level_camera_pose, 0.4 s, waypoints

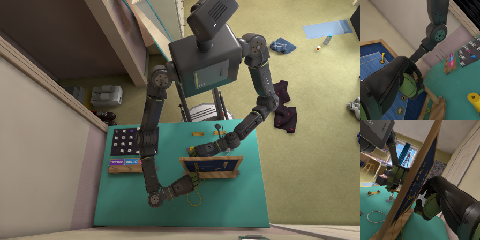R -66 1038 168, 62 66 42, 66 -73 18, 6, tips 18 32 107, 18 62 108, 6 43 74, -10 41 65, -21 39 59. L -86 1060 259, -65 69 -31, 68 71 17, 0, tips 18 -38 106, 19 -52 108, 7 -44 64, -10 -43 57, -22 -42 52. Base. Camera 1206, -13 91 41, 99 14 0
R483760292562566542566427518006t500500500i500500500m500500500r500500500l500500500 L478765315435569469568571517000t500500500i500500500m500500500r500500500l500500500 B500500500

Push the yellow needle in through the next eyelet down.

R481758285562569538576435496005m500500501r500500501 L479759325432569474565573524000t502490495i502509494m500499499l500500499
